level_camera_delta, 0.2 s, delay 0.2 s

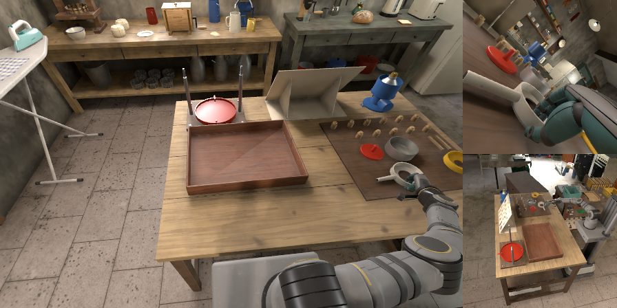R 696 709 461, 20 90 39, 42 -43 80, 15, tips 13 25 105, 18 54 105, 4 53 105. Base. Head -6 49. Camera 741, 0 75 66, 100 0 0

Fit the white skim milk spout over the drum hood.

R500500500500500500490t500505500i500494500m500495500 B500500500
